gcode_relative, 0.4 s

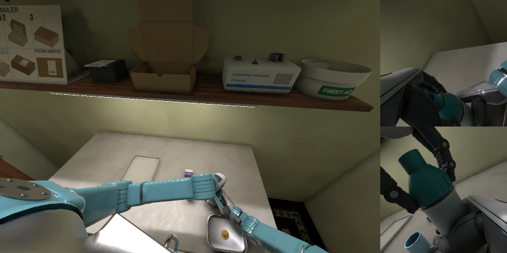R 374 85 848, -26 93 -28, 96 27 -2, 0, tips 15 37 120, 20 54 122, 6 45 120. L 383 44 934, 0 1 -100, -97 24 0, 45, tips 15 -18 125, 22 -78 125, 3 -77 125. Base. Camera 106 38 1514, 69 34 -64, 44 -90 0

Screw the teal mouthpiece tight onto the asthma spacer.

T2 G91 G1 X-1.4 Y0.6 Z-0.5 A0.0 B-0.2 C-48.0 S29.9
T2 M100 (index) 0.2 -1.0 0.7
